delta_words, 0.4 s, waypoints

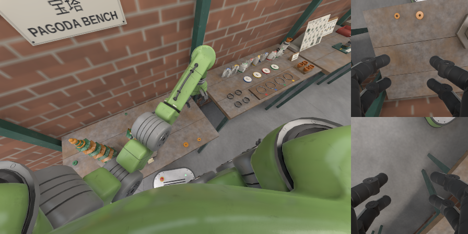R 477 632 143, 0 100 0, -89 0 46, 57, tips 18 -37 146, 18 36 147, -18 36 146, -18 -36 147. L 98 513 380, 1 100 -1, -95 1 -31, 53, tips 18 35 147, 18 -34 147, -18 -35 146, -18 34 146. Base. Camera 950, 0 87 49, 100 0 0

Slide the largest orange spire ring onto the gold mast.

R right 0 open 1i500500500m500501500r500499500 L left 9 down 150 near 41 open 1t500501500i500499500m500500500r500500500 B500500500
